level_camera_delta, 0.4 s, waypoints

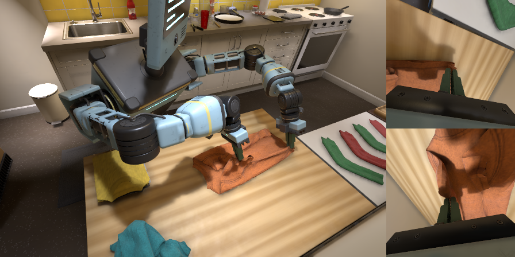R 194 554 455, 35 90 -26, -35 38 85, 4. L 452 609 569, 24 91 -34, 39 -41 -82, 4. Base. Camera 648, 3 68 73, 100 -4 0

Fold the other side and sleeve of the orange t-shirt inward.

R485522529488503498502 L495505509488501498496 B500500500
